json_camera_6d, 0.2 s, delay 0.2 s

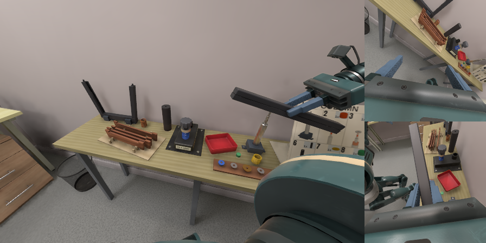R 314 -37 357, -78 47 41, 9 -56 82, 25. L -437 129 249, 32 10 94, 90 -34 -27, 110. Base. Head -28 34. Camera 465, 0 -83 -56
{"right": {"position": [0.314, -0.037, 0.357], "rotation": [-0.615, -0.680, -0.400, 0.088, -0.562, 0.822], "gripper": 0.025}, "left": {"position": [-0.437, 0.129, 0.249], "rotation": [-0.296, -0.934, 0.202, 0.901, -0.343, -0.265], "gripper": 0.110}, "base": [0.000, 0.000, 0.000], "head": [-0.492, 0.597]}

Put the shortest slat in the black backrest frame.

{"right": {"position": [0.314, -0.037, 0.358], "rotation": [-0.615, -0.680, -0.399, 0.087, -0.562, 0.823], "gripper": 0.001}, "left": {"position": [-0.437, 0.129, 0.249], "rotation": [-0.296, -0.933, 0.202, 0.901, -0.343, -0.265], "gripper": 0.110}, "base": [0.045, 0.045, -0.075], "head": [-0.492, 0.597]}
